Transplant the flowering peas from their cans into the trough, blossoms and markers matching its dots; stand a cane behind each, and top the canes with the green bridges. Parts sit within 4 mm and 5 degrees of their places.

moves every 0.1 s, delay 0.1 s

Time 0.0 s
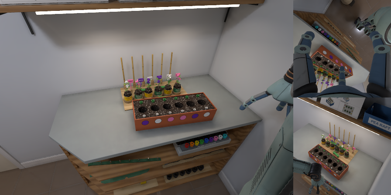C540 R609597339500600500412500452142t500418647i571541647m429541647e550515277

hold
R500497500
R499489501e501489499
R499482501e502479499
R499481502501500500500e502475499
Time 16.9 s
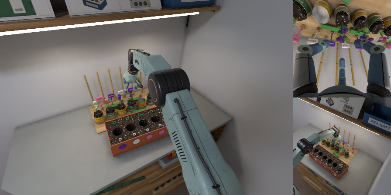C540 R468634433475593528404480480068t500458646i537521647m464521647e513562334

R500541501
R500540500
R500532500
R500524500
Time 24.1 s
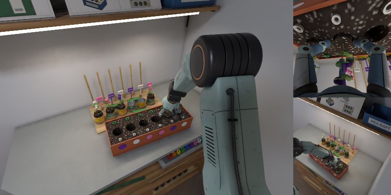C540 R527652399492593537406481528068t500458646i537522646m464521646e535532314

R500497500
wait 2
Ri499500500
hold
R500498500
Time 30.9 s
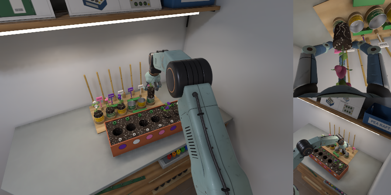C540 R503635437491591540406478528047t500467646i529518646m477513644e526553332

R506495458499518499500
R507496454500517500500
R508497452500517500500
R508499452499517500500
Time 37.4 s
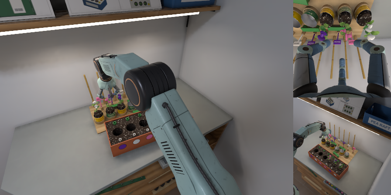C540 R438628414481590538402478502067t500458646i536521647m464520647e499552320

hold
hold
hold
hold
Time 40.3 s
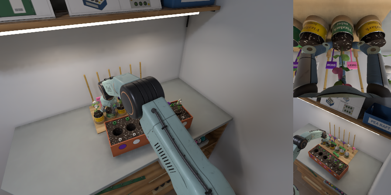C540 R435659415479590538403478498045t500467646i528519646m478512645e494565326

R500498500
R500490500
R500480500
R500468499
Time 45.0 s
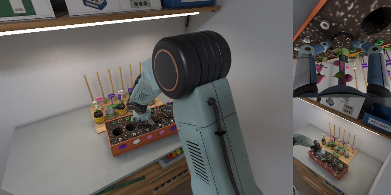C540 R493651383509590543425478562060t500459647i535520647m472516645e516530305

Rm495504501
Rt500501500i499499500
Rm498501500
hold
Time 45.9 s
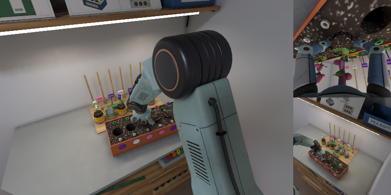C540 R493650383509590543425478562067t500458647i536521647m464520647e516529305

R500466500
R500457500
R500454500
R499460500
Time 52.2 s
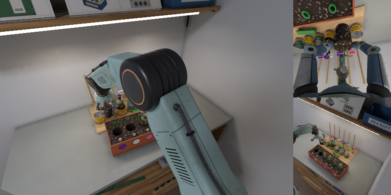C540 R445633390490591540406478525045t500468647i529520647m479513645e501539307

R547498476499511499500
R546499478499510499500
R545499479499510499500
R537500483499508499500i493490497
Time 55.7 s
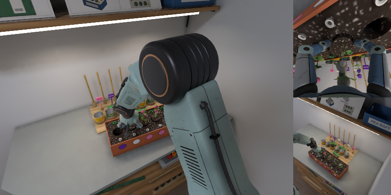C540 R475652375500592540414479547067t500459647i537522646m465520646e510530303

R500499500
R500498500
R500497501t500501500
R500497501
R500497500
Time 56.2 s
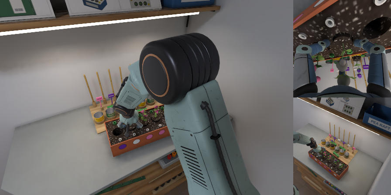C540 R475651376500592540414479547068t500457646i537521646m464521646e511530302

hold
hold
hold
R500491500
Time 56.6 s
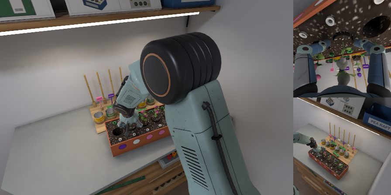C540 R475651375500592540414479547067t500458646i537521646m464521646e511530302

R500479500
R500466500
R500457500
R500455500
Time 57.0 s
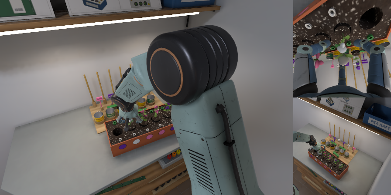C540 R475640376500592540414479547067t500458646i537521646m464521646e514526298

R499459501500499500500
R496470508500494500500
R493481517499489499500
R486492531499487499500
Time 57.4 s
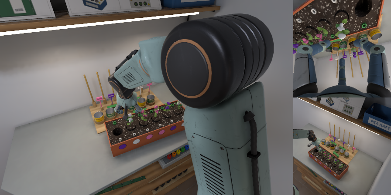C540 R474624378497592540411479541067t500458646i537521646m464521646e519522291

R480500542499488500500
R478505548499489500500
R477506550500488500500
R477507549500488500500
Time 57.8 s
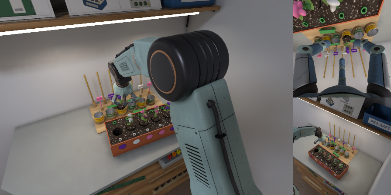C540 R465624396491593537405481525067t500458646i537521646m464521646e514529303

R477508548500487500500
R478508546501487500500
R480508543501489501500
R485506532500492501500
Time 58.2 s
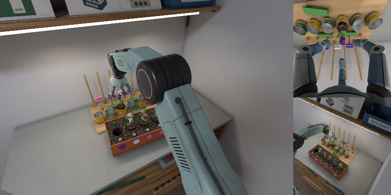C540 R455627416485593534402482507067t500458646i537521646m464521646e507546319

R491504520500494500500
R496501510
R498500503
hold
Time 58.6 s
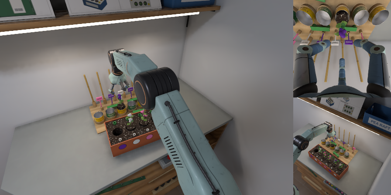C540 R452629424482593532402482500067t500458646i537521646m464521646e504559328

hold
hold
R500509500
R500519500
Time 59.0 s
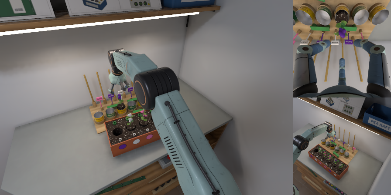C540 R451629424482593533402481500067t500458646i537521646m464521646e504559328

R500530500
R500538500
R500541501
R500540501
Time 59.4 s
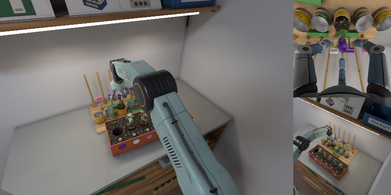C540 R451643424482593533402481500067t500458646i537521646m464521646e503562329

R500533500
R500525499
R500517500
R500514500
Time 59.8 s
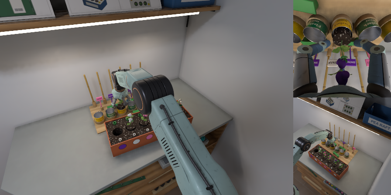C540 R451656424482593533402481500067t500458646i537521646m464521646e502567332

R500508500
hold
hold
R500500500t500505500i495497500m505497500
Rt500511500i490494500m510494500
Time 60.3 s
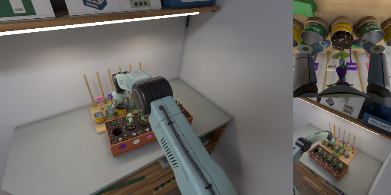C540 R451659424482593533402481500067t500458646i537521646m464521646e501569332

Rt500511500i490494500m510494500
Rt500501500i498499500m502499500
Rt500502499i495497498m503499499
Rt500503498i494495497m503498498
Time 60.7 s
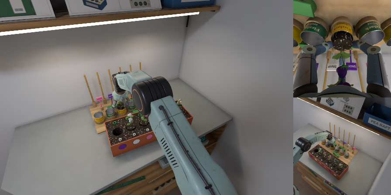C540 R451659424482593533402481500051t500466647i530518647m473515646e501569332

Rt500507499i493494498m506497498
Rt500507499
Ri495494499
hold
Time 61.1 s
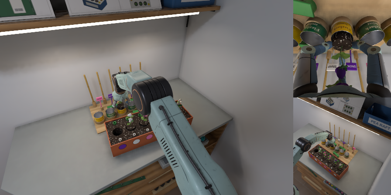C540 R451659424482593533402481500047t500466646i528518646m477513645e501569332

Ri495493498
R500498500
R500491500
R500482500
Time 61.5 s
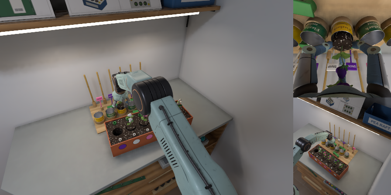C540 R451659424482593533402481500046t500466646i529518647m478513644e502569332

R500472500
R500465499
R500466494500502500500
R500470487500505500500i495492498
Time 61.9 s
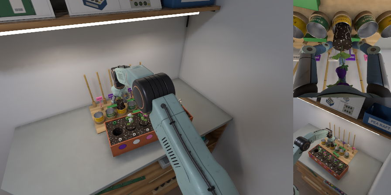C540 R451648424482593533402481500046t500466646i529518647m478513644e503564330

R499471475500506500500
R499471463500506500500
R501473456500505500500
R501477454499505500500
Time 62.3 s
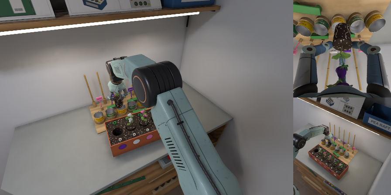C540 R451635414485593535402481508046t500466647i529518647m478513644e504549321

R502481453499506499500
R502486451499507499500
R504495449499507500500
R506503450499507500500
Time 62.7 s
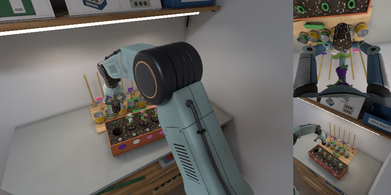C540 R452626393488593536403481516046t500466647i529518647m478513644e507534306

R508510455499507499500i496492498
R508514461499506499500
R506514472499504500500
R504510483499503500500
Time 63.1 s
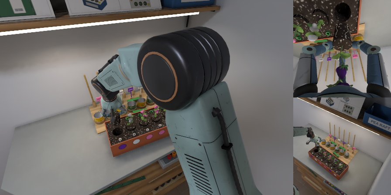C540 R456630373492593537405481526046t500466647i530517647m478513644e511526295

R502506492
hold
R500500500
hold
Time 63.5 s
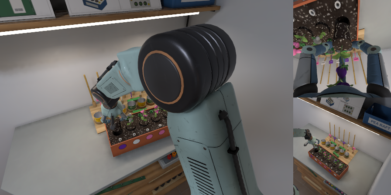C540 R457632368493593536406481529047t500466647i530517647m478513644e511525293

hold
R500507500
R500514500
R500521500
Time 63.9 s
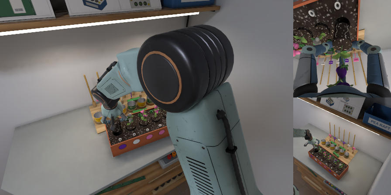C540 R457635368493593536406482529047t500466647i530517647m478513644e511525294

R500524500
R500525500
R500524500
R500520500
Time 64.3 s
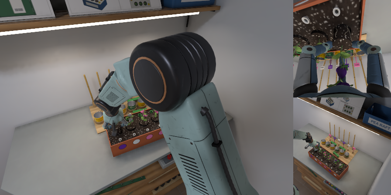C540 R457645368493593536406482529047t500466647i530517647m478513644e507529297

R500515500
R500511500
R500509500
R500505500
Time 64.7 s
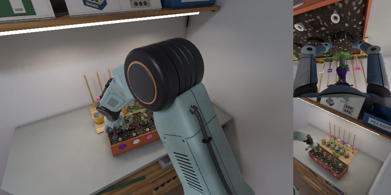C540 R457651368493593536406482529047t500466647i530517647m478513644e505532300

R500502499
hold
R500500500500499500500
hold
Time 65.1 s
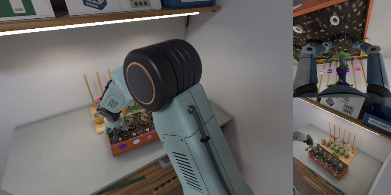C540 R457652368493593536406481529047t500466647i530517647m478513644e504532301

hold
Rt500504499i496495499
Rt500501500i499498500
R500499500t500499500i501500500m499501500
Rt500497500i503501500m497502500
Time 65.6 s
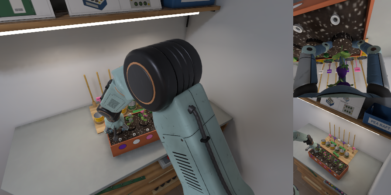C540 R457652368492593536406481528048t500465647i531518647m478513644e504532301

Rt500495500i504502500m495503501
Rt500492499i507504499m489506501
Rt500495500i504503500m489506502
Rt500498500
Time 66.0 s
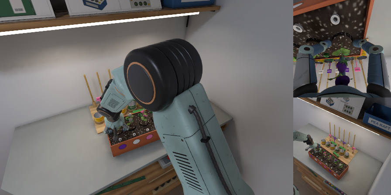C540 R457652368492593536406481528061t500459646i536520647m471517645e504532301

Rm495503501
R500498500i499500500
R500497500
R500497500
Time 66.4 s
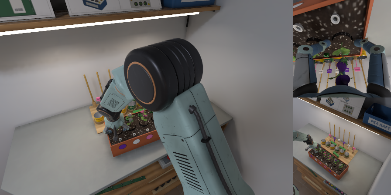C540 R457651368492593536406481528068t500458647i537521647m465521647e504532301

R500497500
hold
R500499500
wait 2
R500491500
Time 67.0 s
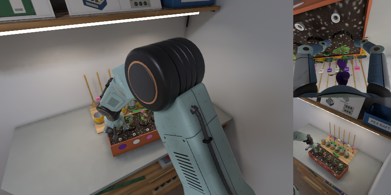C540 R457651368492593536406481528068t500458647i536521647m464521647e505531300

R500480500
R500467500
R500458500
R500456500
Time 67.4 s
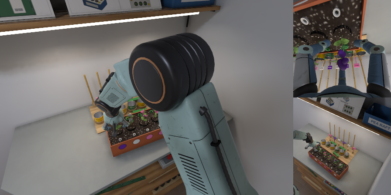C540 R457642368492593536406481528068t500458647i536521647m464521647e508528297

R500460501500501500500
R499471505499505502500
R499483511497510504500
R500494524496513506500
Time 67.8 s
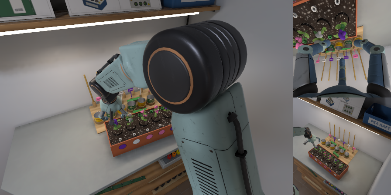C540 R457625369492593536407480531068t500458647i536521647m464521647e513523291

R499503536496515506500
R499510546496514506500
R499514550497513506500
R499516551497514506500
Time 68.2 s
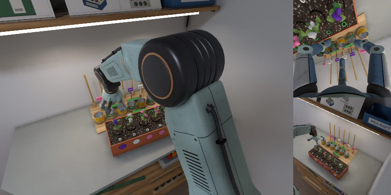C540 R456626383491595531418475551068t500458647i536521647m464521647e510529301

R499516550497515507500
R499516550497516507500
R499516550497516507500
R499515547497515507500
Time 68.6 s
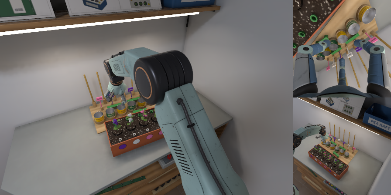C540 R456633405489595528434472570068t500458647i536521647m464521647e506545318

R499514543497513506500
R500510532498510504500
R500507521500507503500
R499502510
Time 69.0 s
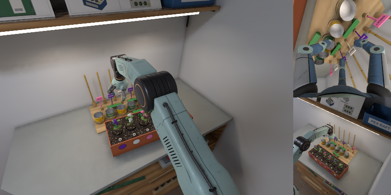C540 R455639423487596525451472583068t500458647i536521647m464521647e504565331

R499500503501501501500
hold
R500500500500500500500
R500500500
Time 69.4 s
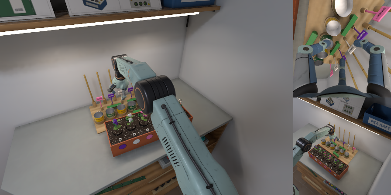C540 R455639426486596526455471584068t500458647i536521647m464521647e503568333

hold
B501500500
B509498500
B524494500
B537490500
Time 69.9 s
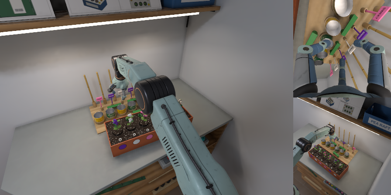C540 R455639426486596526455470584068t500458647i536521647m464521647e503568334

B543488500
B539489500
B526493500
hold
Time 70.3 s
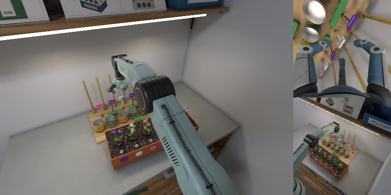C540 R455640425486596525455471584068t500458647i536521647m464521647e504568332

hold
hold
hold
hold
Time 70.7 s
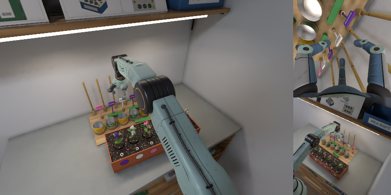C540 R455639426486596526455471584068t500458647i536521647m464521647e503568334

hold
hold
hold
hold
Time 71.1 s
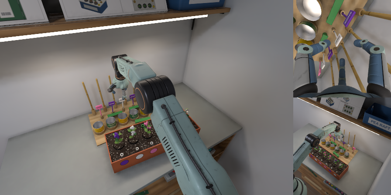C540 R455639426486596526455471584068t500458647i536521647m464521647e503568333

R500500501
hold
hold
hold
